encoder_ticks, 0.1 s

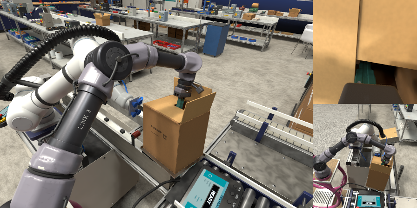R joints -26 50 -38 67 -12 108 -125, 851 -30 1128, -31 -7 -95, 94 -17 -30, 0. Camera 272 -387 1634, 64 54 -55, 66 -75 4
1753,2618,1615,2810,1909,3282,623,0

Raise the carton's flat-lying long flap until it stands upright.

1758,2611,1618,2792,1887,3314,614,0
